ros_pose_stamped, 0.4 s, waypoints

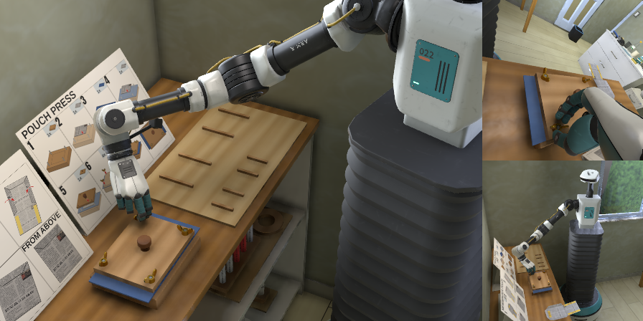R 410 -508 867, 0 0 -100, 40 92 0, 17, tips 15 31 124, 24 63 125, 7 64 125, -10 40 67, -21 39 60. Base. Camera 1147 476 2001, -57 -52 -63, -66 75 -1
pose: {position: {x: 0.4100, y: -0.5079, z: 0.8669}, orientation: {x: -0.205, y: -0.979, z: 0.000, w: 0.002}}
gripper: {position: 0.0174}
thumb: {thumb_x: 0.0147, thumb_y: 0.0312, thumb_z: 0.1237}
index: {index_x: 0.0235, index_y: 0.0634, index_z: 0.1250}
middle: {middle_x: 0.0065, middle_y: 0.0637, middle_z: 0.1254}
ring: {ring_x: -0.0098, ring_y: 0.0401, ring_z: 0.0666}
little: {little_x: -0.0214, little_y: 0.0388, little_z: 0.0600}
base: {forward: 0.0000, left: 0.0000, turn_left: 0.000}

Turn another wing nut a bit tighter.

pose: {position: {x: 0.4107, y: -0.5078, z: 0.8619}, orientation: {x: -0.347, y: -0.938, z: 0.001, w: 0.001}}
gripper: {position: 0.0184}
thumb: {thumb_x: 0.0146, thumb_y: 0.0300, thumb_z: 0.1238}
index: {index_x: 0.0236, index_y: 0.0640, index_z: 0.1250}
middle: {middle_x: 0.0065, middle_y: 0.0631, middle_z: 0.1257}
ring: {ring_x: -0.0098, ring_y: 0.0402, ring_z: 0.0657}
little: {little_x: -0.0214, little_y: 0.0389, little_z: 0.0591}
base: {forward: -0.0001, left: 0.0000, turn_left: 0.000}
